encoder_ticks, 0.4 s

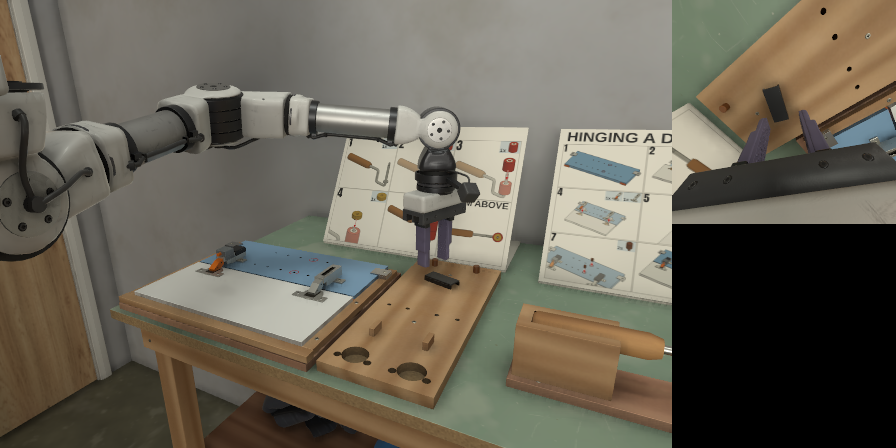R joints -14 100 98 81 79 83 46, 772 -263 51, 0 0 -100, -93 38 0, 42. Torso joints 629. Base. Camera 65 -495 344, 81 50 -30, 51 -86 -4
1892,3184,3168,2969,2945,2996,2574,42,629,0,0,2048

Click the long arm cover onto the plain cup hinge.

1921,3164,3185,2942,2961,2977,2541,42,629,0,0,2048
